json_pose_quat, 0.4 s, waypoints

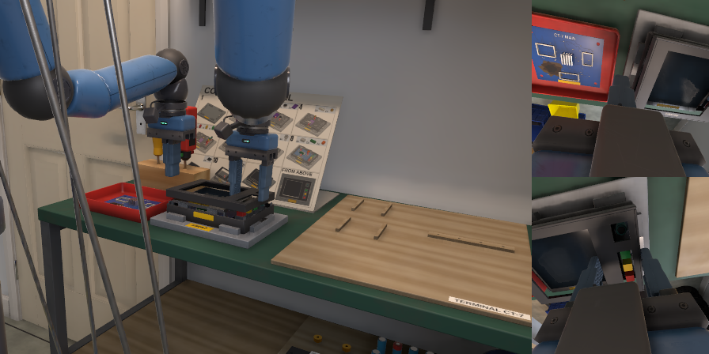R 517 17 83, -5 0 -100, 0 -100 0, 56. L 516 211 100, 1 -1 -100, 1 -100 1, 0. Base. Camera -306 -431 357, 87 43 -25, 46 -89 4
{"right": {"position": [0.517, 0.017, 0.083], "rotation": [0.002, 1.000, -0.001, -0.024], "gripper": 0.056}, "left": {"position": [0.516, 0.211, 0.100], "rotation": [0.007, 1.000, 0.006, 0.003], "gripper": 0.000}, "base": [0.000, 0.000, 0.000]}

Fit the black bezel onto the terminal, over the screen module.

{"right": {"position": [0.514, 0.017, 0.077], "rotation": [-0.001, 1.000, -0.002, -0.022], "gripper": 0.046}}
